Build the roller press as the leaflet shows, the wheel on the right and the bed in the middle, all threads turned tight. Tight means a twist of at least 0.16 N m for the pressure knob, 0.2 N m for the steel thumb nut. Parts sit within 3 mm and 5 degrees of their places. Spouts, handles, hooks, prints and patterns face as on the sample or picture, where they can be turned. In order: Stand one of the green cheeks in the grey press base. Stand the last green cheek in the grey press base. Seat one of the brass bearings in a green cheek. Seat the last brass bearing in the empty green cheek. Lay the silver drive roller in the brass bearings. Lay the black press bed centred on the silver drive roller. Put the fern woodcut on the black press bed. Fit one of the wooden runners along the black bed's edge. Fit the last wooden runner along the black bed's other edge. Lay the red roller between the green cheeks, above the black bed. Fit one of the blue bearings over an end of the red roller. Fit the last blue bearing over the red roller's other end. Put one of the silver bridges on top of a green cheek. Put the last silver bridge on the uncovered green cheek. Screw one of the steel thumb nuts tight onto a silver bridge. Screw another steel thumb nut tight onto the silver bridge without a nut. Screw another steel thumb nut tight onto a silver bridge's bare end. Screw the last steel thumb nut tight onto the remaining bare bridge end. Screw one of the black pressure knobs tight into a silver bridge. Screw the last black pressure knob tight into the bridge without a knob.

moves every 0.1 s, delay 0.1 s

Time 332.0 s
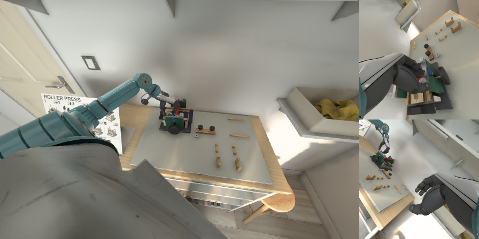C547 R625585260489588545479453586040t515519625i524574626m506574625e610556153 L485617372500600499402499479030t520479625i524434625m506434625e413578320 E541547

L486500480501492500500t498497499
L502499469500492501500t500499500
L516501470499492501500t501501500i500507499
L521502487499493500500i500508498
L517501510500492500500i500502500m500506499
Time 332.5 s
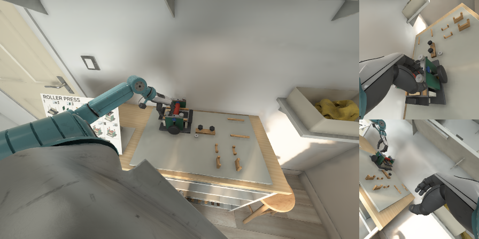C547 R625585260489588545479453586040t515519625i524574626m506574625e610556153 L483616366500600500407500464026t515472624i524432626m506429626e407579313 E541547

L502500526500492500500m500502500
L486500530499492500500
L477500517501492500500t495496499
L479500498501492500500t494493499m500499500
L493501478500492500500t498497500
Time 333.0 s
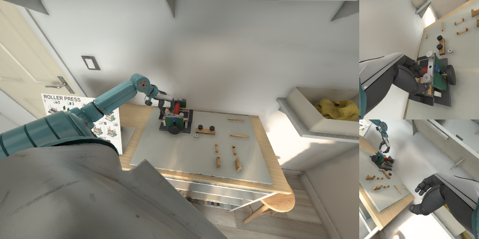C547 R625585260489588545479453586040t515519625i524574626m506574625e610556153 L482617374500600500413500451026t516475625i524434626m507434625e409578315 E541547

L508499470500492500500t500499500
L510501475t501500500
L504501486499499500500i500508498m500505499
Li500502499m500510498
Lm500513497
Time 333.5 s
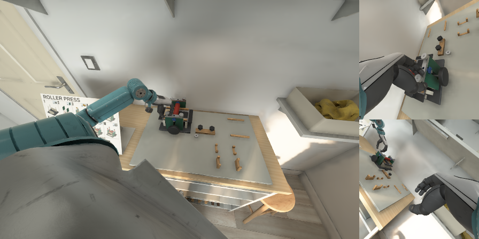C547 R625585260489588545479453586040t515519625i524574626m506574625e610556153 L482616366501600501419501442028t515472624i524434625m506425627e405581309 E541547

Li500499500m500515496
L505502499499499501500m500516495
L516502500499495501500m499517495
L516501509499492501500m499515495
L503500523500492500500m499509497
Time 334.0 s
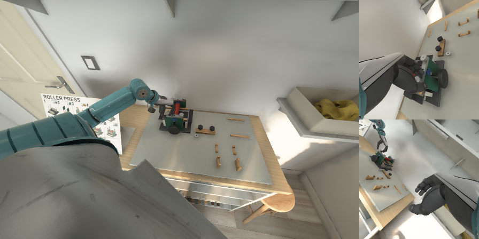C547 R625585260489588545479453586040t515519625i524574626m506574625e610556153 L486617366500600500420500439023t515472624i524434625m507435625e408581311 E541547

L487500527500492500500m500497501
L474500518500492500500m500492503e493500493
L474501504501491500500t492494499m500492503
L489502483500492500500t495495499
L509500474500492500500t499499500
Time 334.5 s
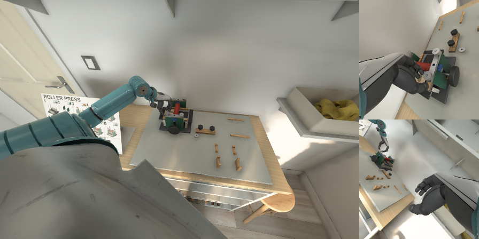C547 R625585260489588545479453586040t515519625i524574626m506574625e610556153 L480617373501600500431500428024t516474624i524434625m506436625e408582311 E541547

L526500476500492500500
L528500490500492501500i500509499
L519501508499493500500t501500500
L499500522499492500500i500501500m501504499
L478501523500492500500m500501500
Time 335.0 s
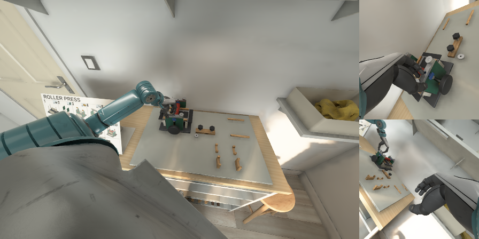C547 R625585260489588545479453586040t515519625i524574626m506574625e610556153 L488617368500600500443500418024t515473624i524434625m506433625e413587312 E541547

L470500512501492500500i500499500
L475500495501492500500t493494499m500499500
L495500481500492500500
L517500477500492501500t499499500
L530500485499492500500
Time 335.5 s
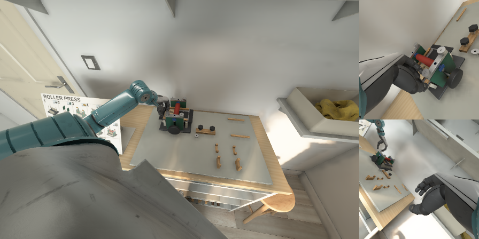C547 R625585260489588545479453586040t515519625i524574626m506574625e610556153 L479617370500600500456500410025t515473624i524431626m506434625e410587307 E541547

L530500499499492500500t501500500i499509499
L515501512499493500500m501506499
L491500521500492500500i500501500m500504499
L474501516500492500500m500501500
L468500502501492500500
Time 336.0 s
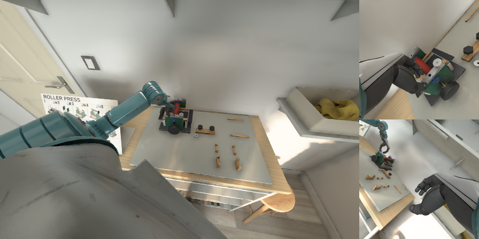C547 R625585260489588545479453586040t515519625i524574626m506574625e610556153 L486617372500600499470499405024t517474625i523435625m507434625e419590313 E541547

L477500490501492501500t491495499
L500500480500492500500t495496499
L521500483500492500500t499499500
L534501494499492500500
L530501505499493500500i500509498
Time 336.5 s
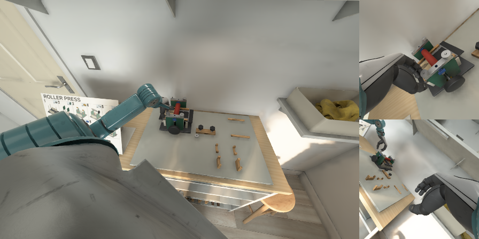C547 R625585260489588545479453586040t515519625i524574626m506574625e610556153 L481617368500600501485501401028t514473624i524426627m507434625e418592308 E541547

L515500515499494499500
L489500517500492500500i500501500m500503499
L469500508500492500500
L468500494500492500500
L480500484501491501500t492495499i500499500
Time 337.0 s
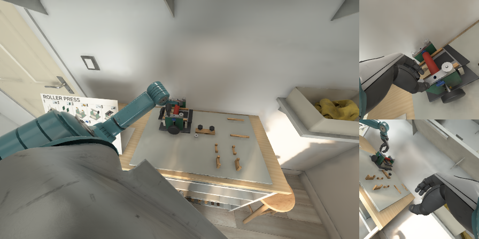C547 R625585260489588545479453586040t515519625i524574626m506574625e610556153 L483617372501600499499499400028t522477625i524434625m506434625e423594312 E541547

L505501482500492500500
L527501489500492500500
L534499502500492500500
L527500514499493500500i500508499
L508500518499493500500t501500500
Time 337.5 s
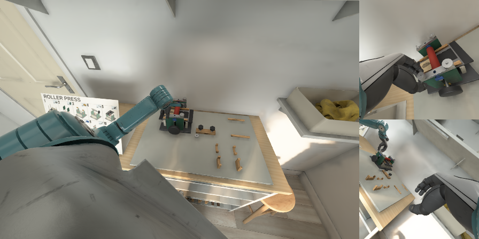C547 R625585260489589545479453586040t515519625i524574626m506574625e610556153 L485617368500600501516501401028t515473624i524430626m506429626e430597312 E541547

L482500514500492500500i500501500
L476500503500494500500e484496496
L489500491
L500500489t493495499
Lt493494499
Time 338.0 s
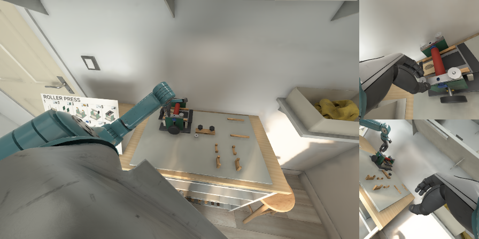C547 R625585260489588545479453586040t515519625i524574626m506574625e610556153 L483617371500600500527500404027t518476625i524434625m506434625e431597313 E541547

L501500498t497497499
L500500499500500500500t500499500
L500500500t502501500
Lt501498500i500503500m500503500
L500500500500501500500t501495500i500505500m500505500
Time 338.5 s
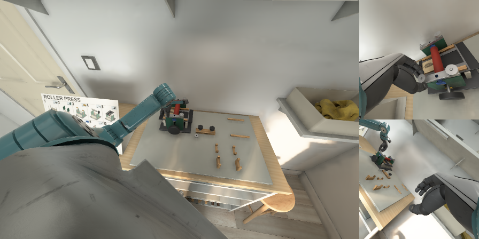C547 R625585260489588545479453586040t515519625i524574626m506574625e610556153 L483617370500600500527500404023t515472624i524434625m506434625e431597313 E541547

L500500500500502500500i500505500m500505500
L500500500500504500500t501494499i499503499m500502499
L500500500500507500500t502480493i498509496m500508496
L500500500500511500500t504469486i497516494m499513493
L500500500500516500500t504469486i498516494
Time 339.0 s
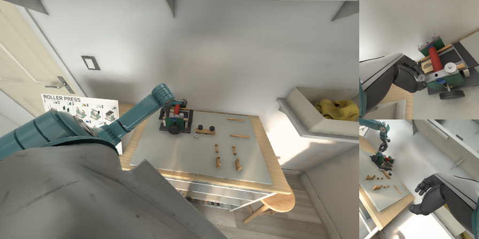C547 R625585260489588545479453586040t515519625i524574626m506574625e610556153 L483617370500600500519500402016t515468624i523437625m506438625e429597312 E541547

L500499501500523500500t504469485i498518493m499513493
L501499501500528499500t503468485i498519493m500513494
L501499501501531499500
L501499501501531500500t500470486i496518493m500511495
L501499501500532500500t497472488i496516494m500509496
